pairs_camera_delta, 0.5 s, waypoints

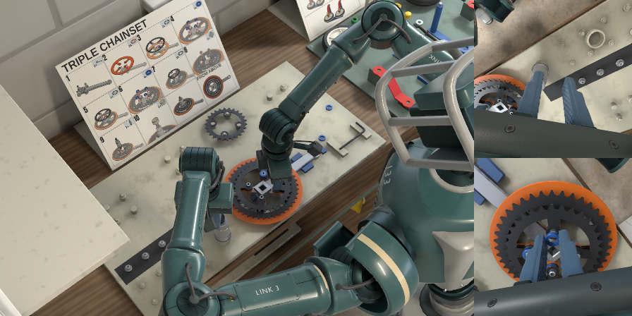R 93 53 1535, 4 58 82, 16 80 -58, 16. L -59 134 1354, 4 59 81, -100 -3 7, 25. Base. Camera 1347, -4 -58 -81

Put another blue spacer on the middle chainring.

R: position x=+1 y=+6 z=+7 rotation rx=+0.0 ry=-0.3 rz=-0.4 grip=-16 | L: position x=+0 y=+0 z=+0 | base forward=+0 left=+0 turn_left=+0.0
